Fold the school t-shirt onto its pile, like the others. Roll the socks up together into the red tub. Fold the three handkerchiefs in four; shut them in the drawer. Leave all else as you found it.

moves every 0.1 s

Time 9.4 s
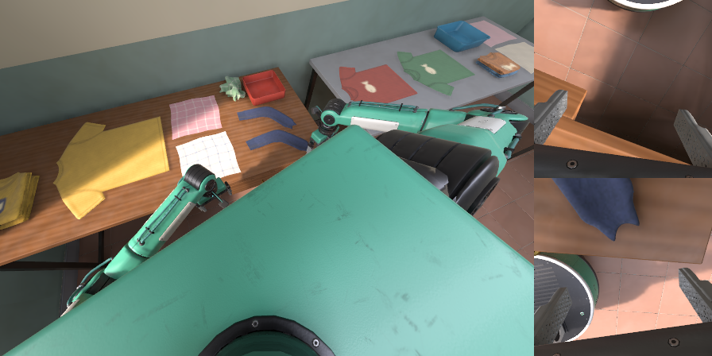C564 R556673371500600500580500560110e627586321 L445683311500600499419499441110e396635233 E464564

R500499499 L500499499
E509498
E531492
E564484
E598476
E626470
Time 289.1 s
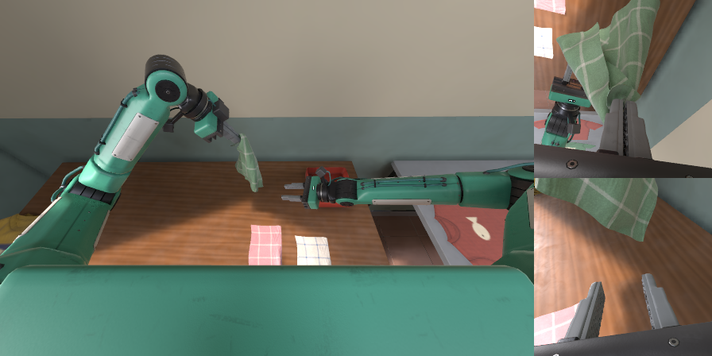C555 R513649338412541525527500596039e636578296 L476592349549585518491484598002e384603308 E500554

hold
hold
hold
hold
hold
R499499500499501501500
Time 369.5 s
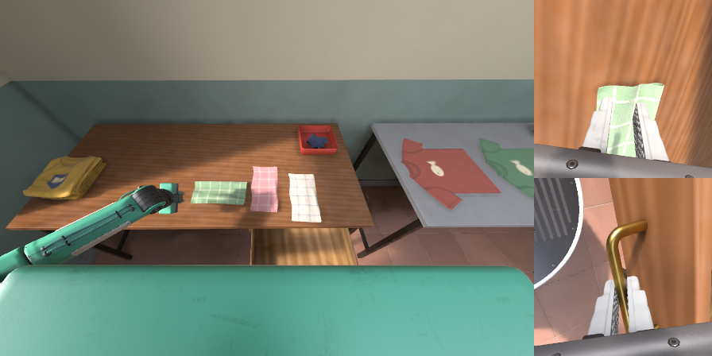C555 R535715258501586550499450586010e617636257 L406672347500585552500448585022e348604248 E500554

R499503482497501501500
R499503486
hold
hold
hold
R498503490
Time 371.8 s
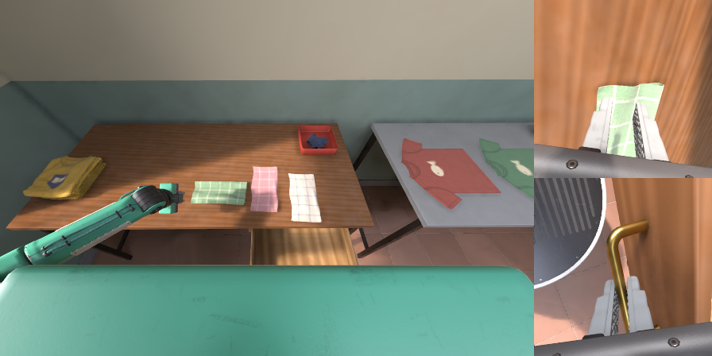C555 R535715244501589546499454589010e616638251 L406672347500585552500448585022e348604248 E500554

R498503483496501502500
R498503483
R498503487
hold
hold
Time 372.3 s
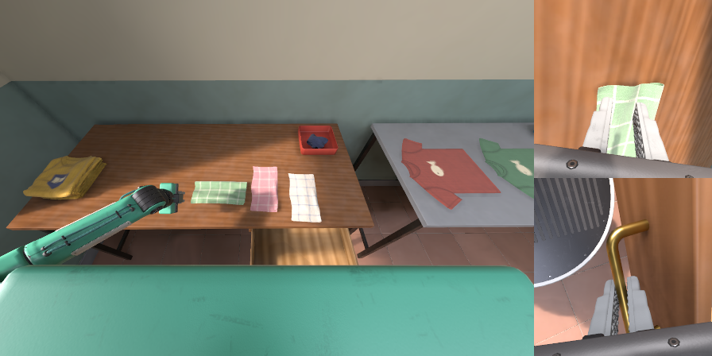C555 R535715240501590544499456590010e616638250 L406672347500585552500448585022e348604249 E500554

R498503490497501502500
R498503484
R498503481497501502500
R498503482
R498503487
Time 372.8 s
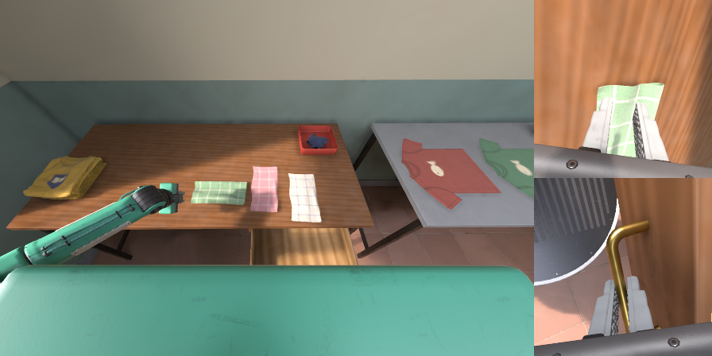C555 R535715235501590543499457590010e615639247 L406672347500585552500448585022e348604249 E500554

hold
hold
R498503490497501502500e498501501
R498503484
R498503479496501502500
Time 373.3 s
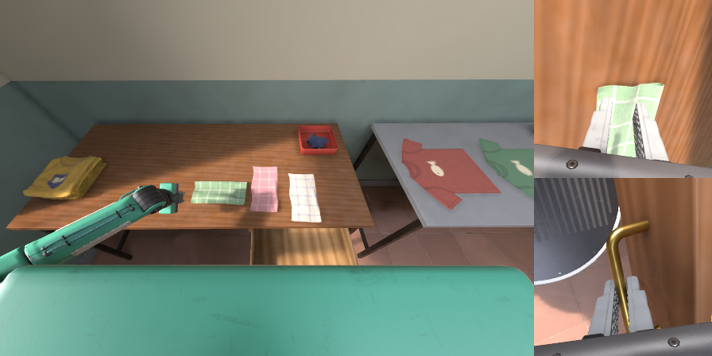C555 R535715234501590543500457590010e615639247 L406673347500585552500448585022e348604248 E500554

R498503475
R498503474495500501500
hold
R498503475494500501490
R498503475
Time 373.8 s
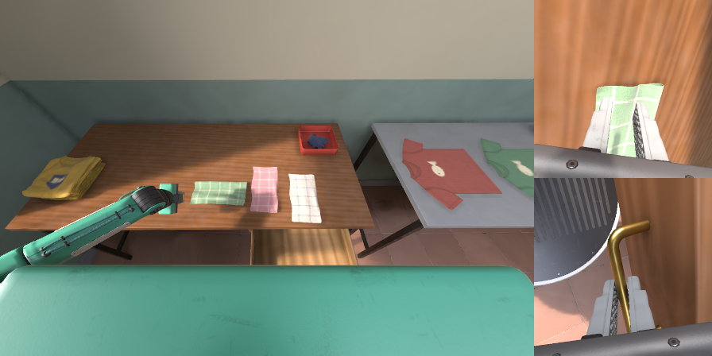C555 R534715232501590544500456590012e615639244 L406673346500585552500448585022e348604247 E500554

hold
hold
hold
hold
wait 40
R498502481
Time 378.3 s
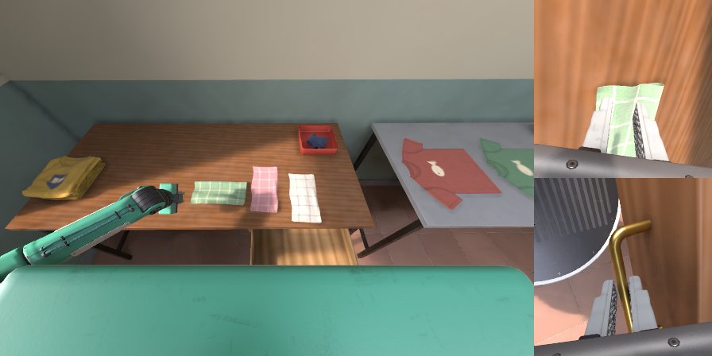C555 R534715232501590543500457590014e615640244 L406673346500585552500448585022e348604247 E500554

R498502487495500501504
R498502492496500501500
R498502498498501501514
R498501498
R500495501500500501500
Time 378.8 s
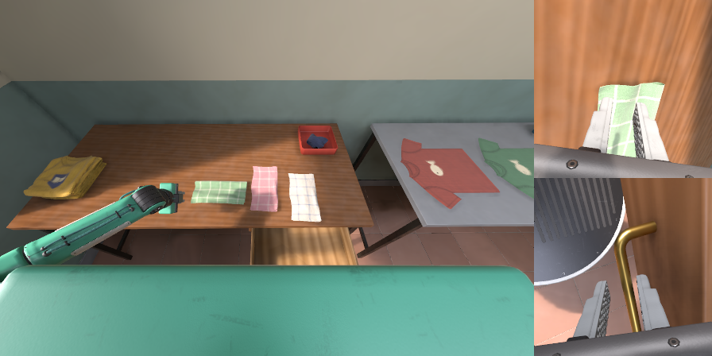C555 R534715234501591541500459591028e615639247 L406672347500585552500448585022e348604249 E500554

R501480493e504497500
R501466486e505497496
R504459490498500500500e510493498
R508459501496500500500e516488503
R512461512494500500500e520483510
